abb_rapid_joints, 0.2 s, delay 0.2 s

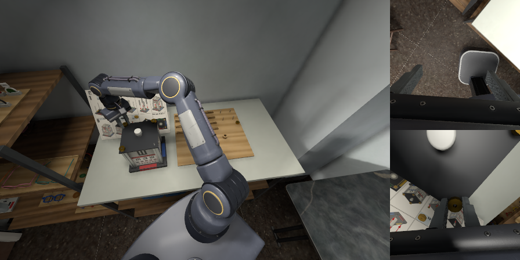R joints 0 57 30 57 -44 81 -160, 613 -110 1044, 0 0 -100, -17 98 0, 23. L joints 5 9 -1 90 -20 79 -2, 423 332 1174, 0 0 -100, 0 -100 0, 110. Torso joints 595. Base. Head -42 52. Camera 29 -49 1601, 45 -41 -79, -67 -74 0
T_ROB_R: MoveAbsJ [0.3,57.1,29.6,57.2,-44.2,80.8,-159.9], vmax, fine, tool0;
T_ROB_R: g_MoveTo 23.4;
T_ROB_L: MoveAbsJ [4.5,9.3,-1.2,90.2,-20.1,79.1,-2.1], vmax, fine, tool0;
T_ROB_L: g_MoveTo 110.0;
Set_torso [594.6];
Set_base [0.0,0.0,0.0];
Set_head [-42.2,52.0];

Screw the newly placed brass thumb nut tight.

T_ROB_R: MoveAbsJ [-0.4,56.6,27.8,57.3,-42.7,80.3,-149.6], vmax, fine, tool0;
T_ROB_R: g_MoveTo 14.4;
